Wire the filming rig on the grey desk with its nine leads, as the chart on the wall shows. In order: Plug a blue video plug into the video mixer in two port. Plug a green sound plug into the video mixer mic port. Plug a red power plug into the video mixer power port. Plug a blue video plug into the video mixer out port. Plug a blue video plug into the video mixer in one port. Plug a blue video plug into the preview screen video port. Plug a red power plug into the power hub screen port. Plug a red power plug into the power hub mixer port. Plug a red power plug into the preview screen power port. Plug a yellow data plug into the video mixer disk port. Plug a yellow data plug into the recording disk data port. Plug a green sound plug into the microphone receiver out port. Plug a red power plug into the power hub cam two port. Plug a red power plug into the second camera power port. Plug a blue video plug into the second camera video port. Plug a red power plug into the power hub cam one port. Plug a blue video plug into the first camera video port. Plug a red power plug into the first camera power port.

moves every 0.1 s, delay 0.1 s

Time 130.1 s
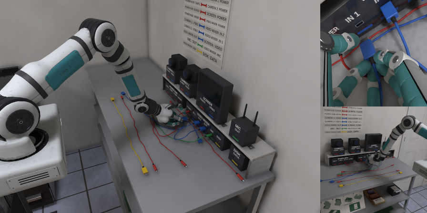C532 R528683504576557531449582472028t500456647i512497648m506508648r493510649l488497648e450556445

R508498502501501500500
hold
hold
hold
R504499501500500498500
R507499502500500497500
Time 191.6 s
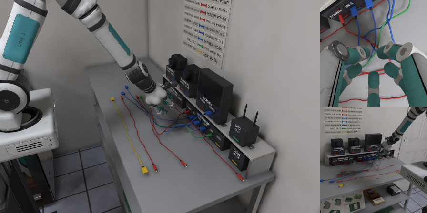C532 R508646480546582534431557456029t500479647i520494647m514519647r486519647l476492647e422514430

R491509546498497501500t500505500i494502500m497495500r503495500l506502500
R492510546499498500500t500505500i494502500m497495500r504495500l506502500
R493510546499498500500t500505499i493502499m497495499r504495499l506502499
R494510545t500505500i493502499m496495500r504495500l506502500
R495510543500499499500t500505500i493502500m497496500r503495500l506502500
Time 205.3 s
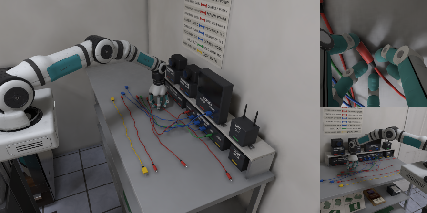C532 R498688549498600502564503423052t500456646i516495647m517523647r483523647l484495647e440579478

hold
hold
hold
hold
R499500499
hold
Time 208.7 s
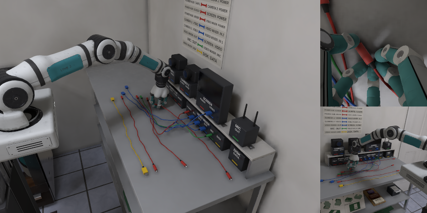C532 R498689548487598516562520424025t500456646i516495647m506507647r495507647l484495647e444577474

R501499496515500511500r501500500
R501499496516500511500m499500500
R501499496516500510500r501500500
R501499496515500510500
R501499497514500510500
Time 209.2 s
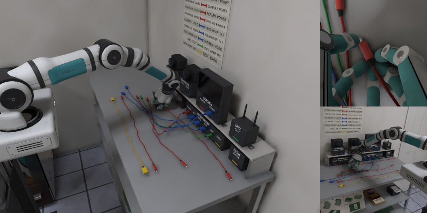C532 R499688548469585542555552435025t500456646i516495647m505507647r495507647l484495647e451580467

R501499498509500506500
R500499498504500502500
R498498498501500501500
hold
hold
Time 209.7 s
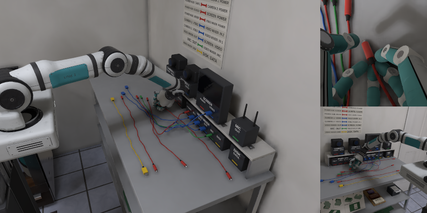C532 R499688548460575553549566443025t500456646i516495647m505507647r495507647l484495647e454586464

R500499499
hold
hold
Ri497501500l503501500
Ri491503498l509503498
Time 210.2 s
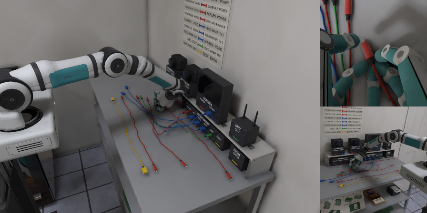C532 R499688547460575552549566443025t500456646i516495647m505507647r495507647l484495647e454586464

Ri490503498l509503498
Ri491503497l509503497
hold
hold
Rm499498499r501498499
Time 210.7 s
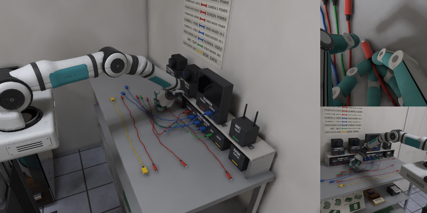C532 R499688548460575552549566443027t500456646i510496647m505509648r494508648l490496647e454586464

hold
hold
hold
R499498499
R499496499
R499492498501501500500l507503497
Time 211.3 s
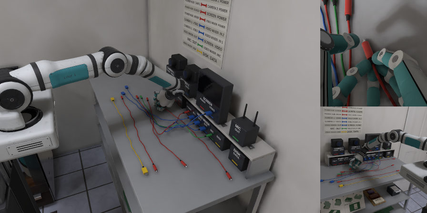C532 R499688548460575552549566442028t500456646i510496647m506509648r494508648l490496647e454586464

R500488496501503500500i490504494l512506493
R501482494501506501500i486506492l514507492
R499476492501509501500i485506491l515508489
R488477487501509500500i484505490l516508488
R476480482500508500500i483504489
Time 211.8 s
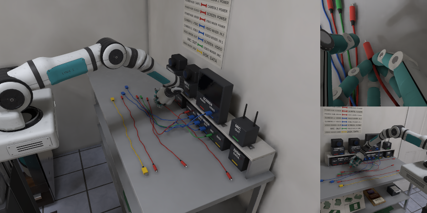C532 R499680546464574557543567439029t500456646i509498647m506510649r494510648l491498647e454575462

R471482480499508500500
R472484482500507500500
R482490488500504500500
R494496495
hold
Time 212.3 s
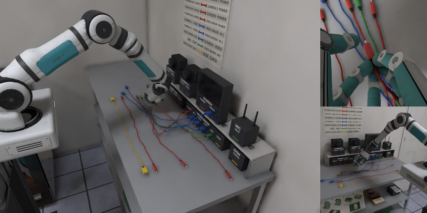C532 R487672537473574561534567434030t500456646i509499646m506511649r493511649l492499646e447552458

hold
hold
R498496501497506500500
R496494504493513500500
R495494505492516500500
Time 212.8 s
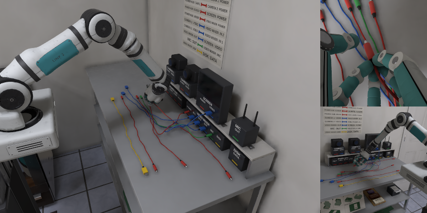C532 R488672537475575561532566432030t500456646i509499646m506511649r493511649l492499646e446550458

R496495504493516499500
R496495504494516498500
R497495504494516498500
R496496505495516498500
R496497505496517498500
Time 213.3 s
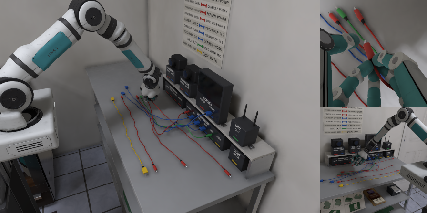C532 R486670540494583555510555417030t500456646i509499646m506511649r493511649l492499646e438542460

R496498504497517498500
R497498504497516497500
R497499503498517496500
R498500504499517496500
R498500504500517496500
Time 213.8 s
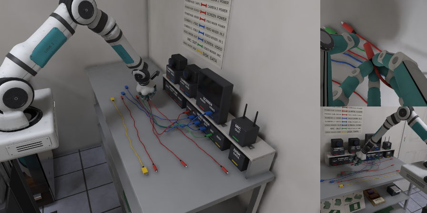C532 R485669543515586549485551415030t500456646i509499646m506511649r493511649l492499646e430538464

R499500504501517496500
R500502504502516496500
R500503503502516496500
R501503503503516495500
R502503503504516494500
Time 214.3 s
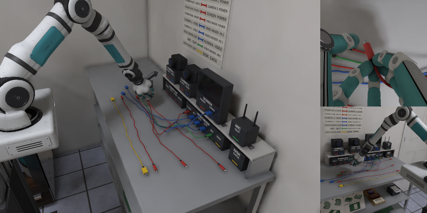C532 R486670546536583542462554425030t500456646i509499646m506511649r493511649l492499646e425538469

R503504504505516494500
R505504504506515494500
R506505504507515494500
R507506503507515494500
R508506504508514493500
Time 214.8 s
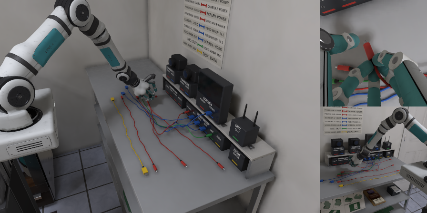C532 R489673549555575537449565445030t500456646i509499646m506511649r493511649l492499646e422543475

R509506504509513493500
R512508506509513493500
R517510507509512493500
R527515510508509494500
R535517513506506496500
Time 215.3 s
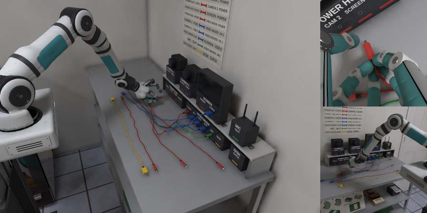C532 R496678553572561532446579470030t500456646i509499646m506511649r493511649l492499646e422555482

R529511510
R518502506
R508497502
hold
hold
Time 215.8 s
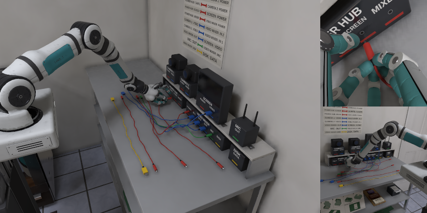C532 R509683558576557531447582477030t500456646i509499646m506511649r493511649l492499646e427567484

R504499501500501499500
R509499503
R508499503500501499500
R505499501
R503499500
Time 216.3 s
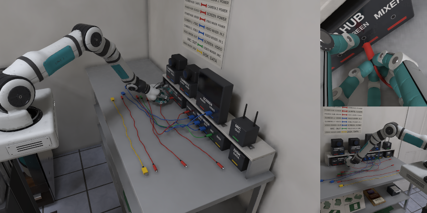C532 R512683559577556530448583478030t500456646i509499646m506511649r493511649l492499646e428569484

R504498501
R504498501
R505498501
R506497501
R507497501
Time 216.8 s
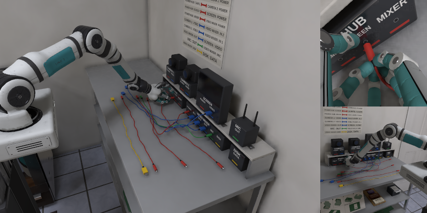C532 R514683560577557530448582478031t500456646i509500646m506512649r493512649l492500646e429571484

R508497502
R509497502i491496496l507495497
R510496502i490494496l510493496
R511496502
R506497500
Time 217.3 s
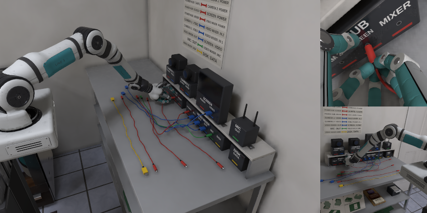C532 R515682561577557529448582478033t500456646i509501646m507513650r493512649l492501645e429572484

R500498498
R497499498
R496499497
R497498497
R498498498
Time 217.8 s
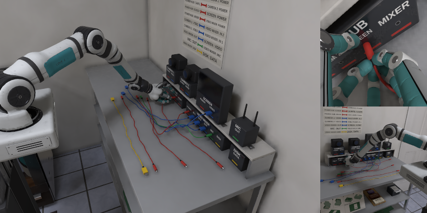C532 R515683561577557530448582478029t500457646i509497647m507510649r493510648l492496646e429571484

Ri490499495l510498495
Ri490498495l510497495
Rt500513501i506497499m505507499r495507499l493497499
Rt500517500i520496498m509512498r492513498l478497499
Ri522496498r492512499l476497499
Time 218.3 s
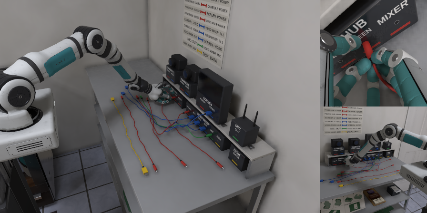C532 R514683561577556530448583478027t500463647i511494646m508511647r492511647l490493645e429571484

Ri512498501l487499501
Ri502500502l498500502
Rt500501500l503501501
hold
R499498498t500498500i501500500m501503500r498502500l499499500
